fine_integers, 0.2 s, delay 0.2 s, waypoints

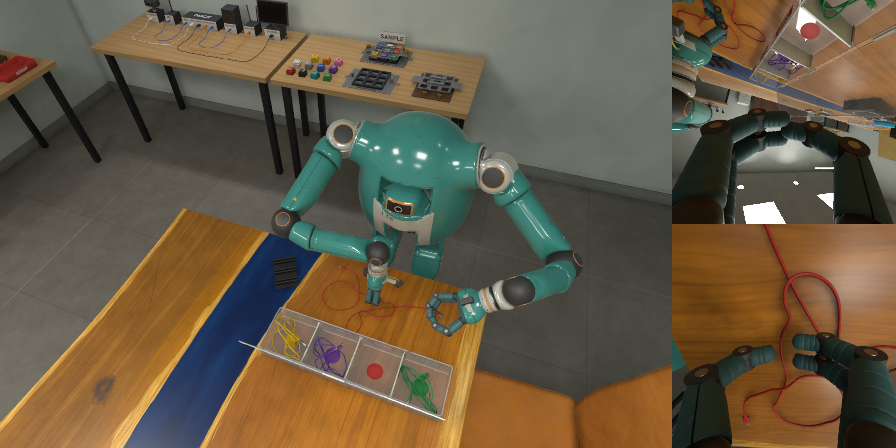R 317 -17 782, -1 2 -100, 100 -2 -1, 16, tips 0 -17 130, 12 16 131, -12 16 131. L 475 168 1014, 32 -79 -53, 88 45 -14, 0, tips 0 6 129, 12 -3 130, -12 -3 130. Base. Camera 1058 188 2017, -60 -28 -75, -37 93 -4
31742,-1722,78186,-22303,-21875,-77,1604,0,-1716,12958,1151,1608,13055,-1152,1588,13052,47475,16801,101353,10897,19460,-7764,0,0,601,12884,1152,-276,12984,-1151,-310,13034,0,0,0

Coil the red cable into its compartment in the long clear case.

31304,-1720,76561,-22494,-21680,-79,1586,0,-1693,12961,1151,1618,13082,-1152,1600,13044,47483,16818,101352,10978,19452,-7702,0,0,613,12806,1151,-274,12976,-1151,-269,13026,8,24,-1
